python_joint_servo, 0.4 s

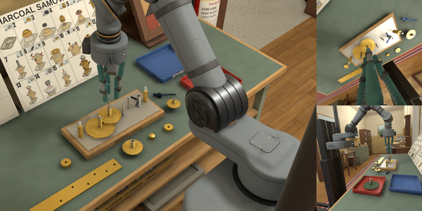R joints -4 8 39 100 -12 48 -25, 605 -17 134, 1 0 -100, 14 -99 0, 24. Torso joints 781. Base. Camera -181 618 1017, 50 -54 -67, -70 -71 5
arm.servo_j([-0.062, 0.134, 0.676, 1.741, -0.213, 0.838, -0.434])
arm.gripper.move(0.024)
torso.move(0.781)
base.move(0.000, 0.000, 0.000)

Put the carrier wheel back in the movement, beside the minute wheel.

arm.servo_j([-0.103, 0.175, 0.573, 2.083, -0.136, 0.565, -0.364])
arm.gripper.move(0.028)
